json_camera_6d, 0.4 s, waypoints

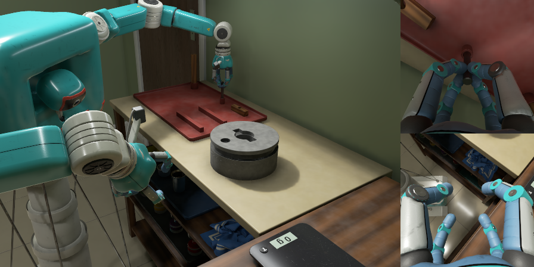R -95 84 695, 23 33 91, 53 75 -40, 53, tips 0 -33 123, 34 0 123, 0 33 123, -33 0 123. L 91 -199 1525, 1 90 45, -90 21 -39, 6, tips 0 10 122, 10 0 122, 0 -10 122, -11 0 122. Base. Camera 1342, -2 -90 -44
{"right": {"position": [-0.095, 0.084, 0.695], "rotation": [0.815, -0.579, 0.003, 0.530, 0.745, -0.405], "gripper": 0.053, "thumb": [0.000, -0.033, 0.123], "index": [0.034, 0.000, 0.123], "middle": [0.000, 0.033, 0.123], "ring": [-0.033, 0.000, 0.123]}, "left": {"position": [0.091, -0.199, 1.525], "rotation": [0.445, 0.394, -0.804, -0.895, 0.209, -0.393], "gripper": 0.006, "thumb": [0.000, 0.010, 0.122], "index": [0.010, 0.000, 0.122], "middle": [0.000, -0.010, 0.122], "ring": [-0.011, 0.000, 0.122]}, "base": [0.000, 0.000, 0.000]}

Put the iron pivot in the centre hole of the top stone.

{"right": {"position": [-0.095, 0.084, 0.695], "rotation": [0.815, -0.579, 0.003, 0.530, 0.745, -0.405], "gripper": 0.053, "thumb": [0.000, -0.034, 0.123], "index": [0.034, 0.000, 0.122], "middle": [0.000, 0.033, 0.123], "ring": [-0.033, 0.000, 0.123]}, "left": {"position": [0.091, -0.231, 1.505], "rotation": [0.445, 0.394, -0.804, -0.895, 0.210, -0.393], "gripper": 0.000, "thumb": [0.000, 0.001, 0.117], "index": [-0.001, 0.000, 0.116], "middle": [0.000, 0.002, 0.115], "ring": [0.000, 0.000, 0.116]}, "base": [0.000, 0.000, 0.000]}
